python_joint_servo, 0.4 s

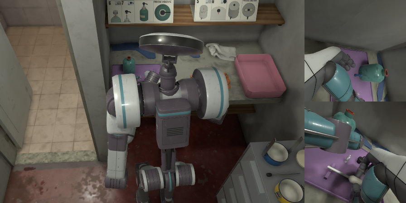R joints 39 23 -53 122 -9 -95 62, 556 -3 15, 8 -1 -100, 99 -15 8, 5, tips 24 39 133, 27 75 135, 9 54 86. L joints -2 8 -11 136 -9 -52 128, 542 126 106, 79 -59 -18, -40 -71 58, 108, tips 21 6 153, 30 -122 155, 6 -122 154. Torso joints 491. Base. Camera -676 232 1480, 59 -13 -80, -16 -99 4
right.servo_j([0.683, 0.400, -0.921, 2.124, -0.160, -1.651, 1.086])
right.gripper.move(0.005)
right.move_thumb(0.024, 0.039, 0.133)
right.move_index(0.027, 0.075, 0.135)
right.move_middle(0.009, 0.054, 0.086)
left.servo_j([-0.030, 0.135, -0.192, 2.371, -0.166, -0.913, 2.226])
left.gripper.move(0.108)
left.move_thumb(0.021, 0.006, 0.153)
left.move_index(0.030, -0.122, 0.155)
left.move_middle(0.006, -0.122, 0.154)
torso.move(0.491)
base.move(0.000, 0.000, 0.000)

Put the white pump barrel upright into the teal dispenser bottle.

right.servo_j([0.713, 0.406, -0.943, 2.151, -0.177, -1.648, 1.040])
right.gripper.move(0.001)
right.move_thumb(0.024, 0.041, 0.132)
right.move_index(0.026, 0.073, 0.134)
right.move_middle(0.009, 0.054, 0.083)
left.move_thumb(0.022, 0.006, 0.153)
